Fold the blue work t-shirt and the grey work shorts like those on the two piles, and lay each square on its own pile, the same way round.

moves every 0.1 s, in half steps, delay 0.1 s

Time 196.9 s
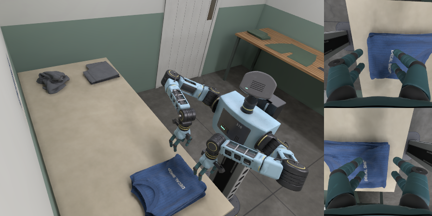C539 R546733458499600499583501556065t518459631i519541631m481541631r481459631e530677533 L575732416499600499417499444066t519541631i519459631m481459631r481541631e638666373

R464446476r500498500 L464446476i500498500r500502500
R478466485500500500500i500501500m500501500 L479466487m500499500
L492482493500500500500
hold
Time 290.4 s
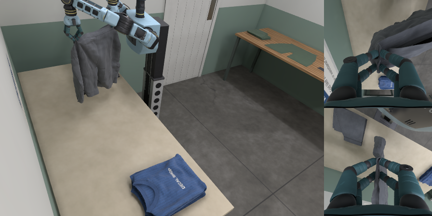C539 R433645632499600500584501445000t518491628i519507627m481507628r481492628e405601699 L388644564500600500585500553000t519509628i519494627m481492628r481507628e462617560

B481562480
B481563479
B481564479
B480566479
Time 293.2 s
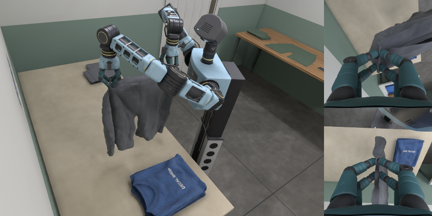C539 R522645508499600500557501418000t518491628i519507627m481507628r481492628e520601583 L455645462500600500599500517000t519509628i519494627m481492628r481507628e521617434

B495516495
B496511496
B498507498
hold
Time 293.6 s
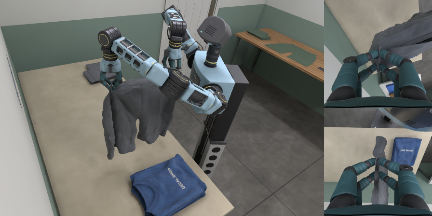C539 R524645503499600500556501417000t518491628i519507627m481507628r481492628e523601579 L456645458500600500599500516000t519509628i519494627m481492628r481507628e522617429

hold
hold
hold
hold
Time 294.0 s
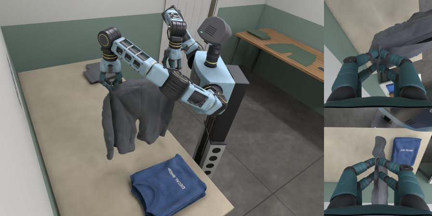C539 R524645503500600500556500417000t518491628i519507627m481507628r481492628e523601579 L456645459500600500599500516000t519509628i519494627m481492628r481507628e522617429

hold
R504500500 L504498500500500500500
hold
R502500503
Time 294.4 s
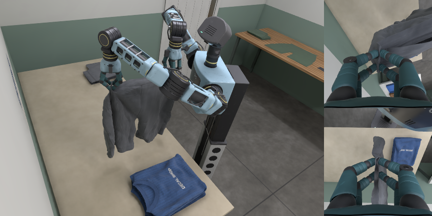C539 R524645503499600500556501417000t518491628i519507627m481507628r481492628e523601578 L456645458500600500599500516000t519509628i519494627m481492628r481507628e522617429

hold
L503496501
hold
hold
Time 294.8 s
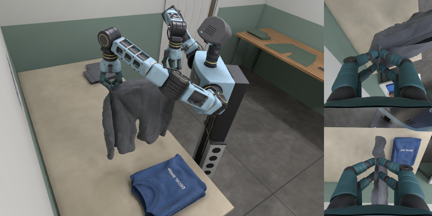C539 R524645503499600500556501417000t518491628i519507627m481507628r481492628e522601578 L456645459500600500599500516000t519509628i519494627m481492628r481507628e522617429

hold
hold
hold
hold
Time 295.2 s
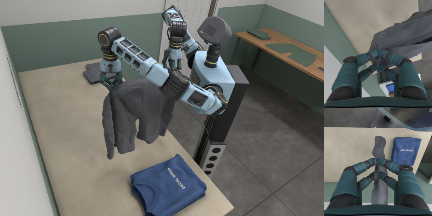C539 R524645503499600500556501417000t518491628i519507627m481507628r481492628e522601578 L456645459500600500599500516000t519509628i519494627m481492628r481507628e522617429

hold
hold
hold
hold
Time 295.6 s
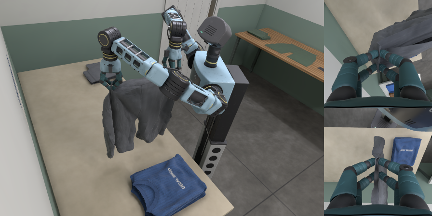C539 R524645503499600500556501417000t518491628i519507627m481507628r481492628e522601578 L456645459500600500599500516000t519509628i519494627m481492628r481507628e522617429

hold
hold
hold
hold
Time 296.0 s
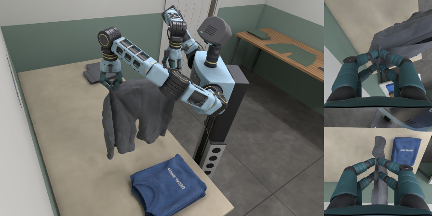C539 R524645503499600500556501417000t518491628i519507627m481507628r481492628e522601578 L456645459500600500599500516000t519509628i519494627m481492628r481507628e522617429

hold
hold
hold
hold
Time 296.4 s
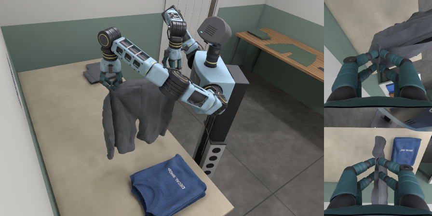C539 R524645503499600500556501417000t518491628i519507627m481507628r481492628e522601578 L456645459500600500599500516000t519509628i519494627m481492628r481507628e522617429

hold
hold
hold
hold
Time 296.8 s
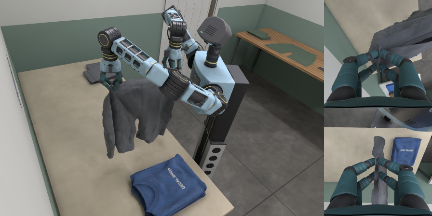C539 R524645503499600500556501417000t518491628i519507627m481507628r481492628e522601578 L456645459500600500599500516000t519509628i519494627m481492628r481507628e522617429

hold
hold
hold
hold
